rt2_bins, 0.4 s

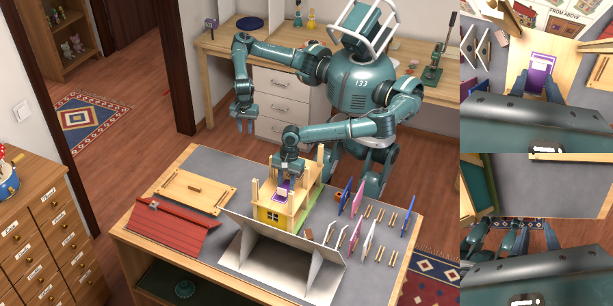R 449 -259 229, 0 0 -100, 49 -87 0, 30. L 570 53 194, 20 6 -98, 24 -97 -1, 35. Base. Camera 1546 820 1419, -52 -56 -65, -69 72 -6

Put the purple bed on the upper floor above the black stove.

0 128 128 128 128 128 128 186 130 120 115 128 127 128 188 128 128 128
